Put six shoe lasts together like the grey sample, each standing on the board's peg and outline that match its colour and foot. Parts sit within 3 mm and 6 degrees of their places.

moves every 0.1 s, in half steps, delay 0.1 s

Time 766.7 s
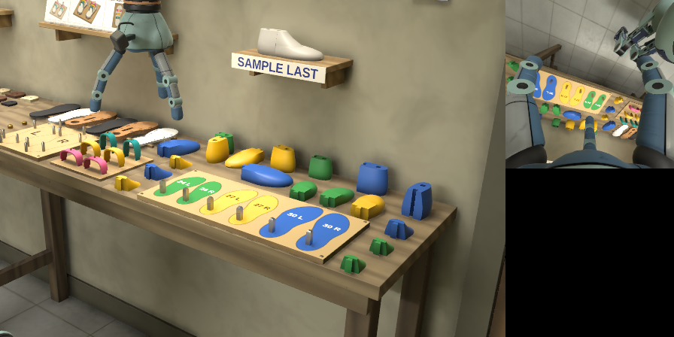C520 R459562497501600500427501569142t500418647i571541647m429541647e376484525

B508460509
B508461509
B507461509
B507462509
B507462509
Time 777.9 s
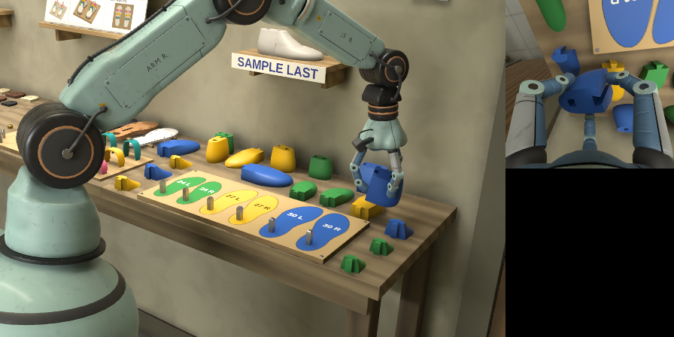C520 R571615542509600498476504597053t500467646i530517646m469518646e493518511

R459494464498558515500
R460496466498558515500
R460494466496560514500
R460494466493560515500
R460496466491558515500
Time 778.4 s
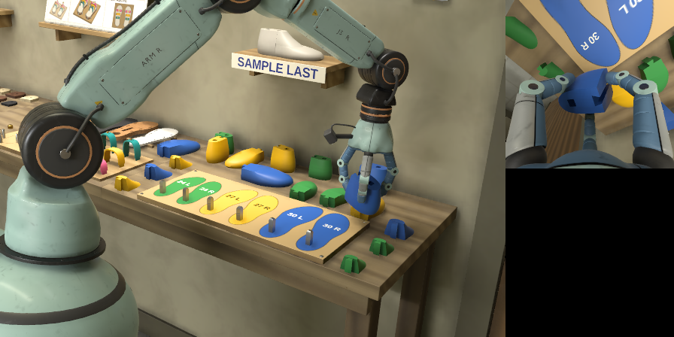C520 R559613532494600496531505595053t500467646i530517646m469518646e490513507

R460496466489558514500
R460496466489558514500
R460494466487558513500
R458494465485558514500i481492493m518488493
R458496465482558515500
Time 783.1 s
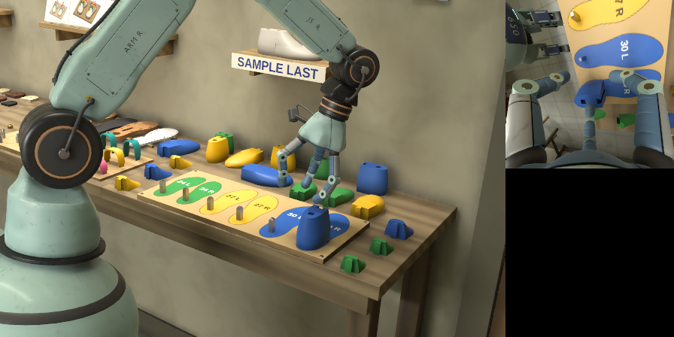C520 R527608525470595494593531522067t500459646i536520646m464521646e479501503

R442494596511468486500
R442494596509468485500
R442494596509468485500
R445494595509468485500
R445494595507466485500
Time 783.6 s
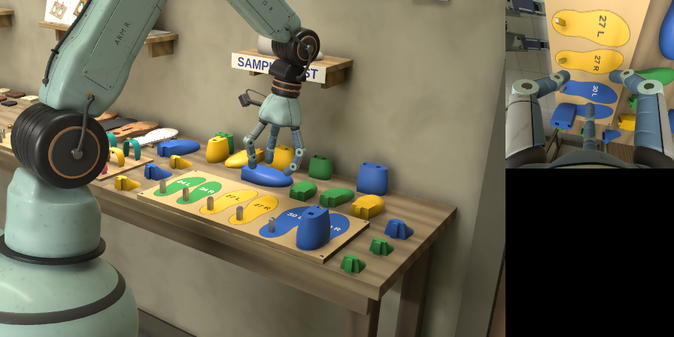C520 R511606551486599495584514552067t500459646i536520646m464521646e465496509

R445498595504464486500
R447502596502464489500
R449506597501462491500
R449508600500460493500
R449510597500460493500
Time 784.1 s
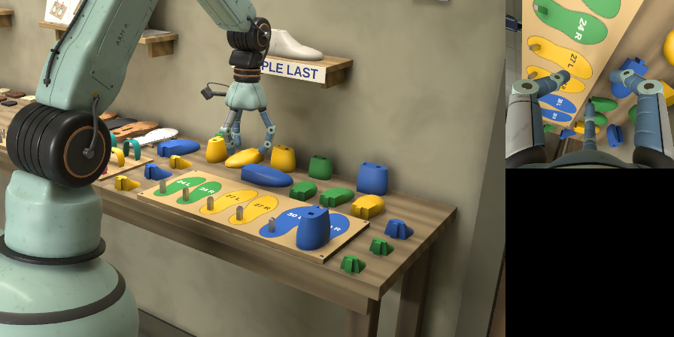C520 R497606578500600494562505578067t500459646i536520646m464521646e458497519

R449510597499460495500
R450508598497460493500
R450508598497460493500
R450510598497460493500
R456512597494460494500
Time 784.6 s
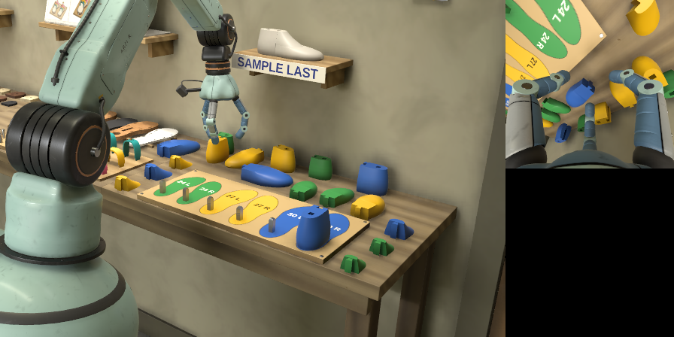C520 R482609608509599492525505597067t500459646i536520646m464521646e453511538

R466516596494460494500
R489524592494462494500
R510530581493466496500
R518528560493474496500
R516518540498482496500
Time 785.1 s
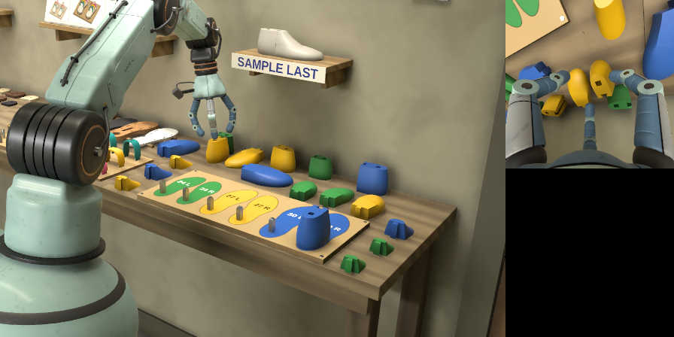C520 R479614630516598489494512599067t500459646i536520646m464521646e450529553

R509508520499490497500
hold
hold
hold
hold
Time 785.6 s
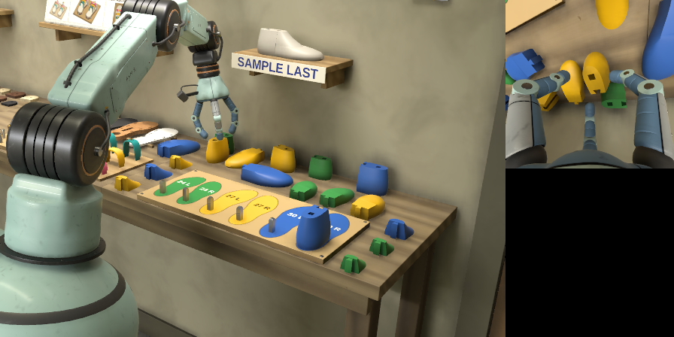C520 R481616633519598489488513598067t500459646i536520646m464521646e451538557

R500508500
R500520500
R499528502
R497532501
R498530499
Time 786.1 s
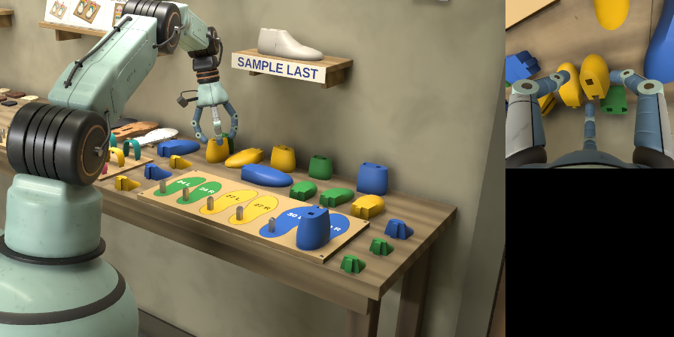C520 R481621633519598489489513598067t500459646i536520646m464521646e451540558

R500528500502500501500
R500522500
R500514500
R500506500
R500502500
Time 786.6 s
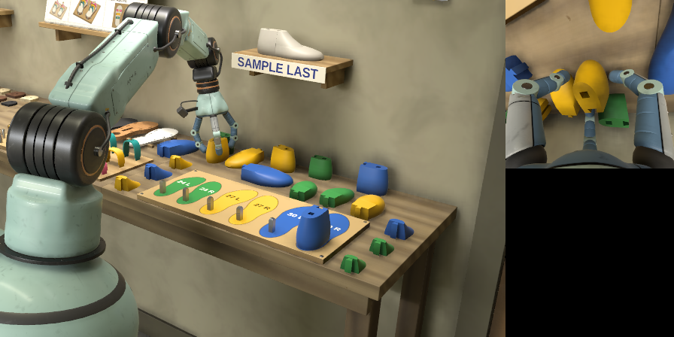C520 R481626633518598490489513599067t500459646i536520646m464521646e451541559

Rt500505500i495497500m505497500
Rt500511500i490494500m510494500
Rt500511500i490494500m510494500
Rt500510500i491495500m510494500
Rt500501499i496498498m503498498
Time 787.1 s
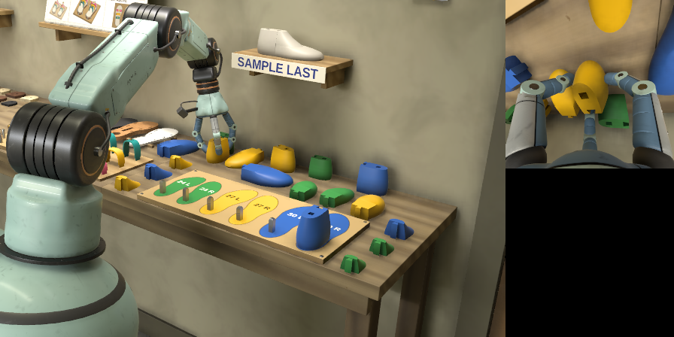C520 R481627633518598490489513599049t500468647i528516647m471517647e451541559

Rt500507497i489493495m511494495
Rt500513495i482489492m518490492
Rm517491493
Rm516492494
hold
Ri484490493
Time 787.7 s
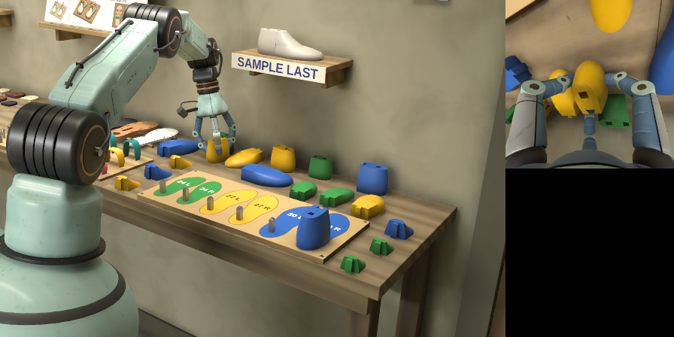C520 R481627633518598490489513599046t500469646i527516646m473515646e451541559

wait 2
R500492500
R500482500
R499466497
R501458491
R501460471
R502468445
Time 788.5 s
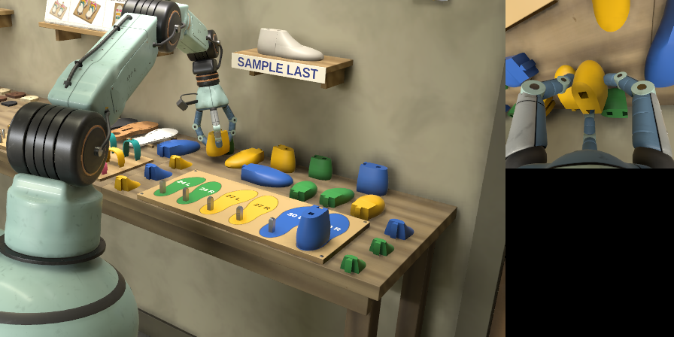C520 R481620633518598490488513599046t500469646i527516646m473515646e451537557

R503478420i484489493
R505488403
R505492394499502502500
R504492393
R504492393497500501500
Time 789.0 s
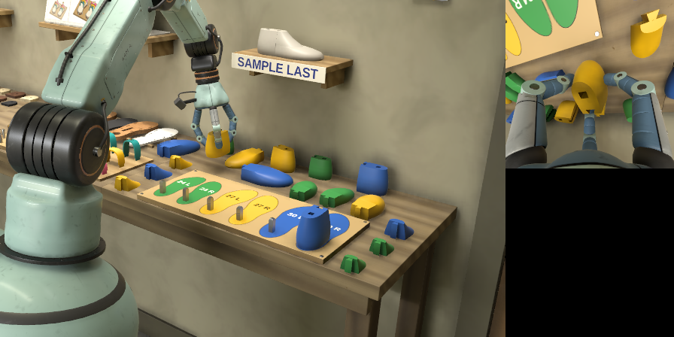C520 R482615611518598490489512599046t500469646i527515646m473515646e451514542

R504492393
R503492394496500502500
R505492394
R505492394
R504492393
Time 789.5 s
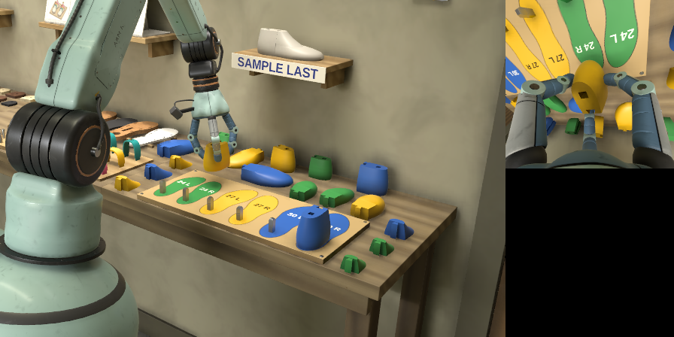C520 R483614581517598489488513599046t500468646i527515646m473515646e450498524

R504492393i485488493m515493494
R504494400499502502500
R501500417
R500508437497500501500
R501510463
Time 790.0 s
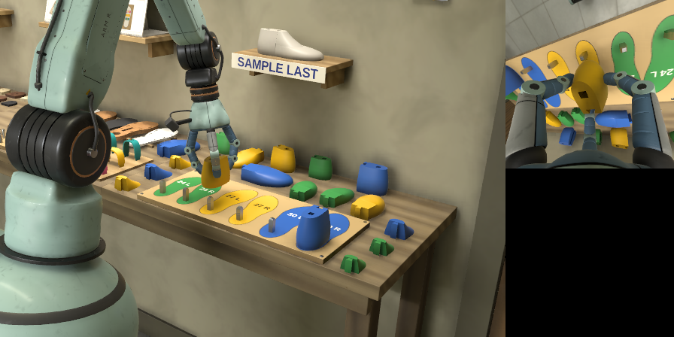C520 R484613552516598489489513599046t500468646i528515646m474515645e447488506

R502510485
R502506497
hold
hold
R500504500499502502500
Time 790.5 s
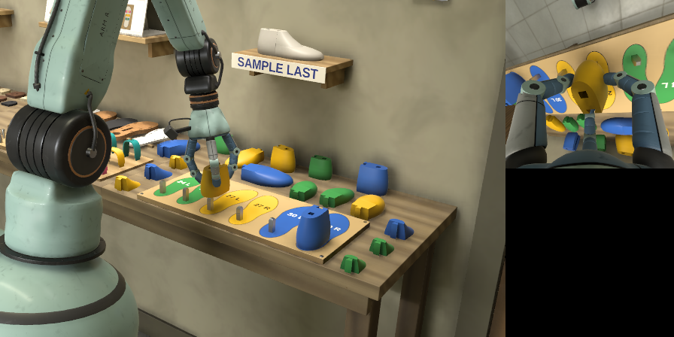C520 R484615548516598488489514598046t500468646i528515646m474515645e447488506

R499508502499504502500
R499514502
R499518502499502502500
R499520502
R500520500
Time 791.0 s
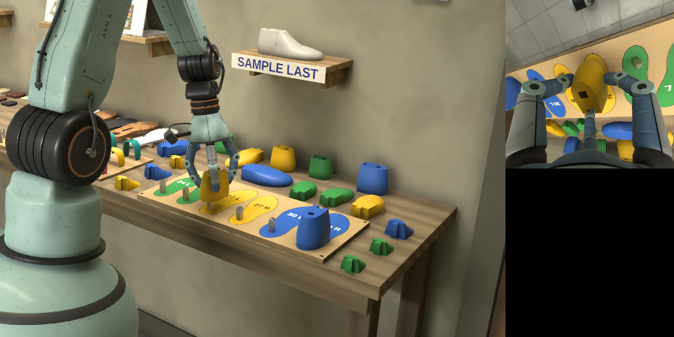C520 R484618549514598487491514599046t500468646i528515646m474515645e449489508

R500524500
R500526500t500513495i483489493m513492495
R500520500
R500510500
R500504500
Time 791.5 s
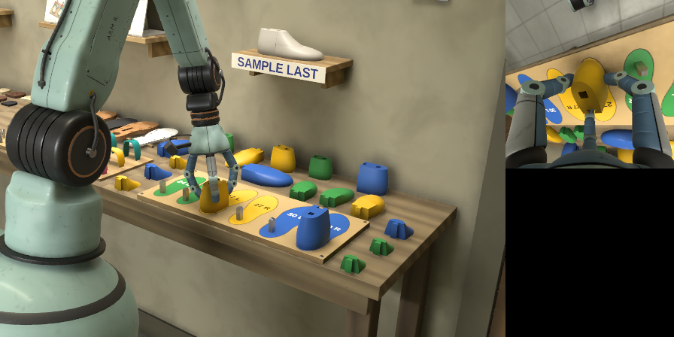C520 R484624549514598487491514599046t500468646i528515646m474515645e451492513

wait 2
Rt500507498i492494497m507496498
Rt500501500i499500500m501500500
Rt500498500i502501500m498501500
R501502498t500496500i503502500m497502500
Rt500496500i504502500m496502500
Rt500498500
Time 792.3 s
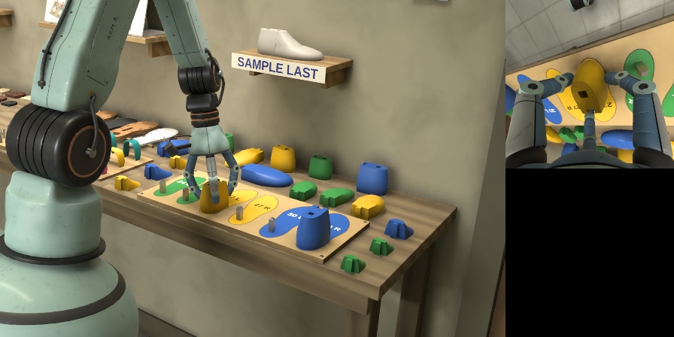C520 R484624549514598487491514599051t500466646i530516646m471516646e451492513

Rt500499500
Rt500499500i502501500m498502500
R499494502t500498500i501501500m498502500
R499486502m498502501
R500472500
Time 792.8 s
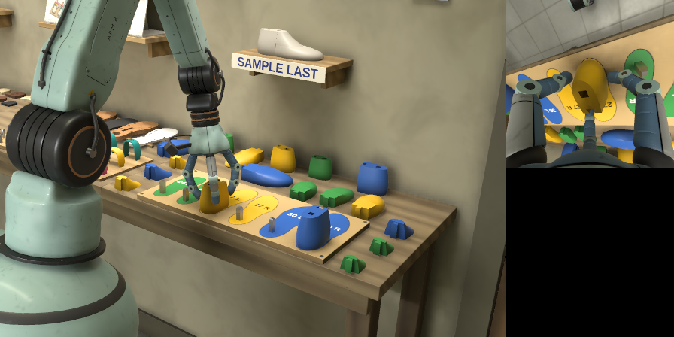C520 R484624549514598487491514599060t500462646i533518646m467519646e451492513

R501454498i500501501
R512450503503502499500i500501500
R531456511505506499500
R556470520507512500500t500491501i507504500m493504500
R580486527510516499500
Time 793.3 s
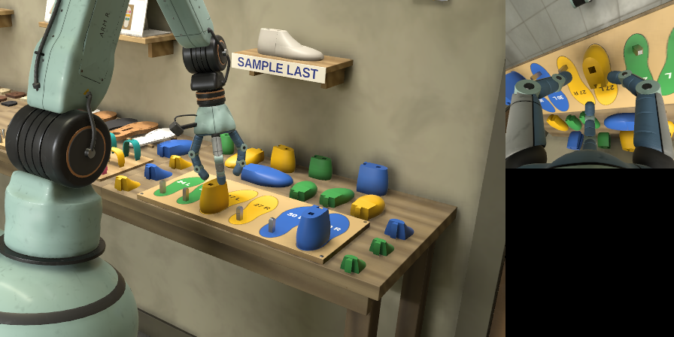C520 R488612550515598490494511599062t500461646i534519646m466520647e448488506

R595496531512518500500
R599500534513520498500i503502500
R601500535513520498500
R603500534514520499500
R603500534514522499500
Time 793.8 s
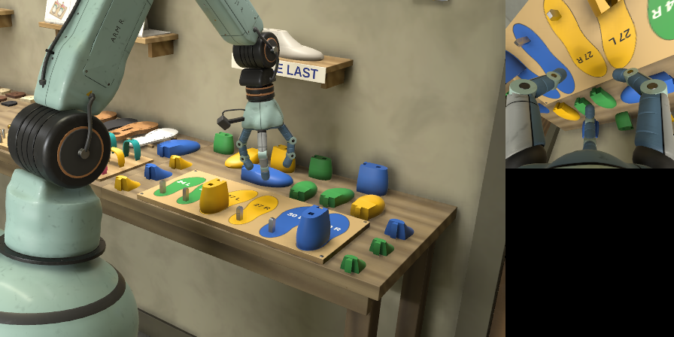C520 R514611559513599498512501599078t500453647i541523647m460524647e458494511

R601500535514522499500
R602500536514522499500
R602500536514522499500
R601500535513520501500
R601500535515520502500
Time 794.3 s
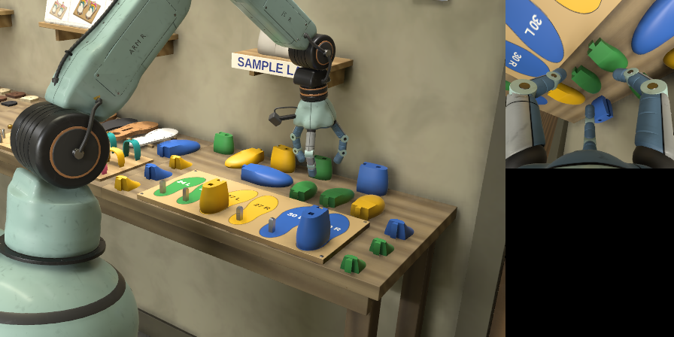C520 R545611570512599509534488593078t500453647i541524647m460524647e477508518

R601500535515522502500
R599502536513522501500
R591504543511516502500
R581510551509512501500
R562512549507508500500
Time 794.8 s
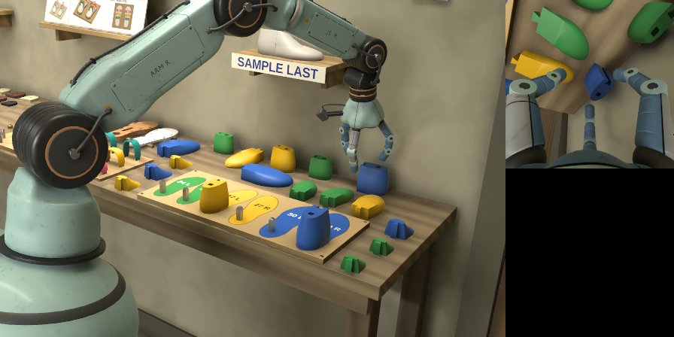C520 R569611580511598517549480585078t500453647i541524647m460524646e491525522

R539510540
R520506526
R507502511
hold
hold
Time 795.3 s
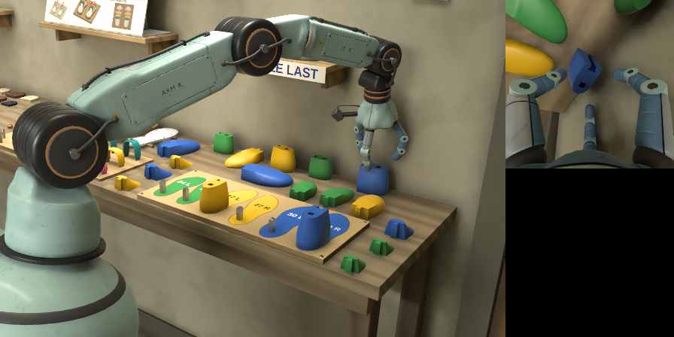C520 R577613587512598518551478583078t500453647i541524647m460524647e499542526

hold
R500512500
R500526500
R500536500
R498542499
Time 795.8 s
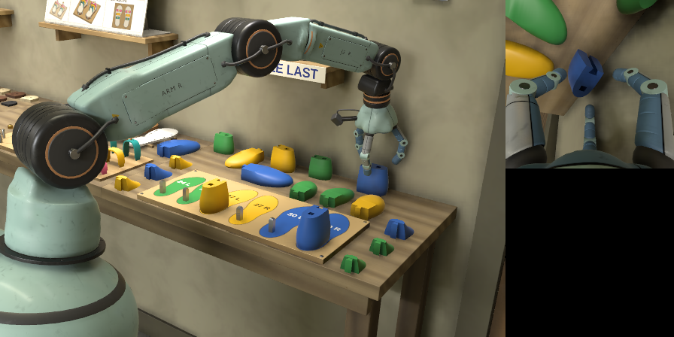C520 R577618587512597519551478583078t500453647i541524647m460524647e499543526

R498540499498500499500
R500534500
R500526500
R500518500
R500510500
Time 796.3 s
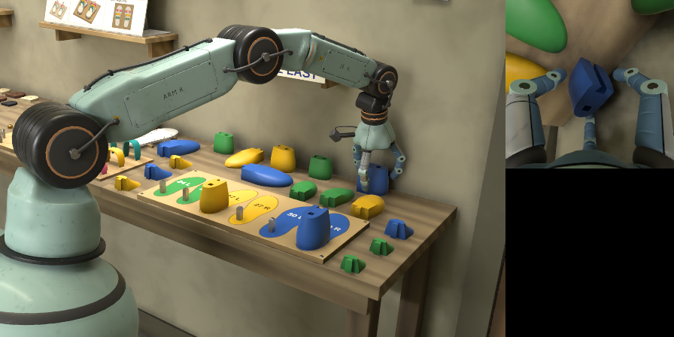C520 R577626587513598518551478583078t500453647i541524647m460524647e499546527

hold
hold
Rt500506500i495497500m505497500
Rt500512500i490494500m510494500
Rt500512500i490494500m510494500
Rt500504500
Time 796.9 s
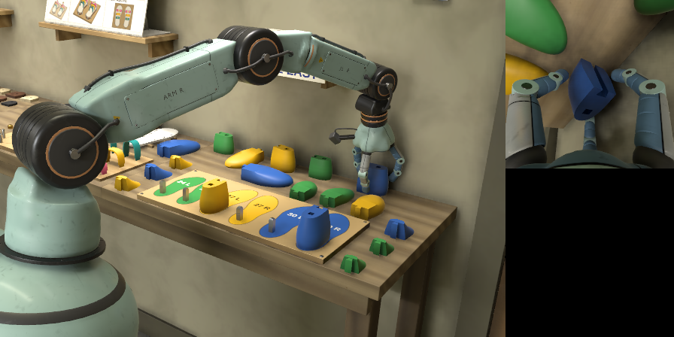C520 R577627587513598518551478583064t500461647i535520647m466520647e499546527

Rt500503499i496498499m504498499
Rt500509496i489494496m511493496
Rt500515494i483490493m517489493
Rt500514495i485491494
R500498500t500517496i484490495m518488494
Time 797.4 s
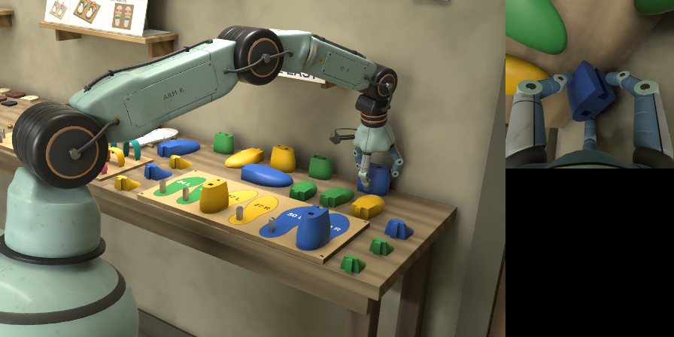C520 R577627587513598518551478583055t500464646i529518645m469518646e499547527

Ri485490495
hold
hold
R500492500
R500480500
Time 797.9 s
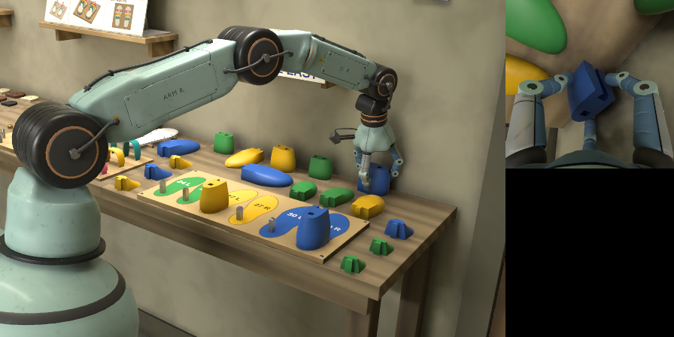C520 R577627587513598518551478583053t500465646i529517645m470518646e499546527

R499466497500502500500
R492458493499506502500
R478460478498516503500i486489495m517487493
R461466460498528503500
R443478443498540503500
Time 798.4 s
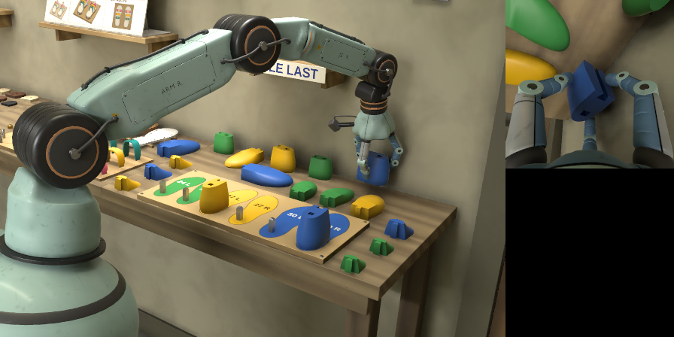C520 R575619585512598517556479580053t500465647i529517645m470518646e497539526

R430486430497550505500
R425492423496554507500
R423492422497554505500
R423492422496554502500
R423492422495554504500
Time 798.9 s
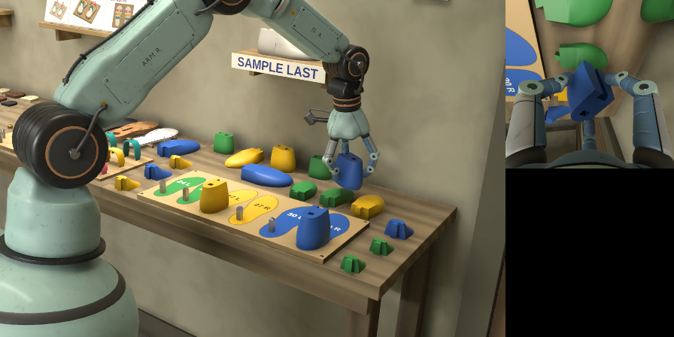C520 R556615566515598509586483547053t500464647i529516645m469518646e483513518

R424492424496554502500m517486493
R425492423496554500500
R423492422496556500500
R424492424497556501500
R424494424497554498500
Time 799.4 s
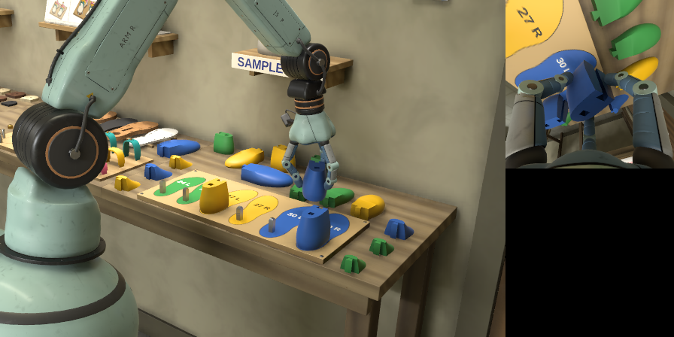C520 R536613544517599499599483498053t500464647i528516645m469517646e468497508

R429494425498552496500
R441500435498544496500
R456506448498536496500
R474510473498522499500
R488510493t500517494i488490495m517486493
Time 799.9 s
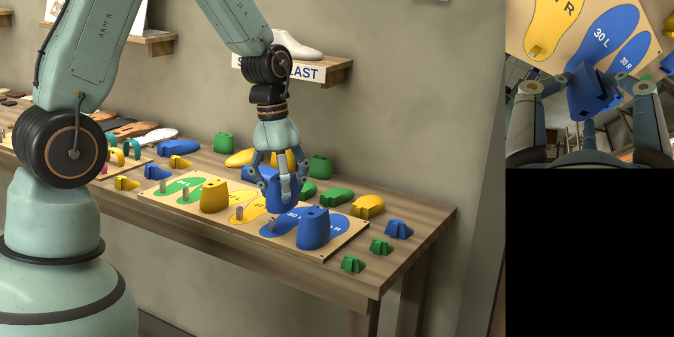C520 R517613525518598490587480455053t500464647i528516645m469517646e456489500

hold
R499502502
hold
hold
R502504501499498502500i488492496
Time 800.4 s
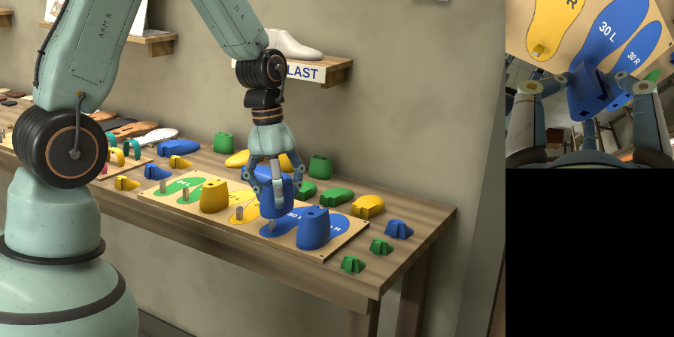C520 R516614524517598490586480454053t500464646i528515645m469517646e456489501

R502508501
R500514500499498502500
R500518500499496502500
R500520500
R500522500
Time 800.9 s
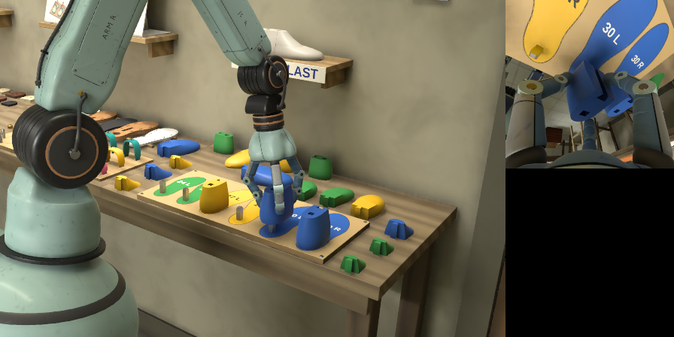C520 R517619525516598489588481456053t500464646i528515645m469517646e459491503

R500526500
R500526500t499517495i489492497m518485493
R500520500
R500512500
hold
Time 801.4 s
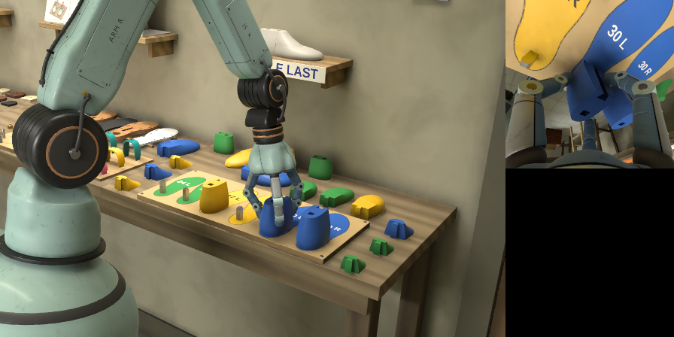C520 R517624525516598489588481456053t500464646i528515646m469517646e463493505

hold
R500502500t500509498i495496498m509492497
Rt500499500i499500500m501500500
Rt500498500i502501500m498501500
Rt500496500i504502500m497502500
Rt500492500i509506500m493504500
Rm494504500
Rt500496500m497503500
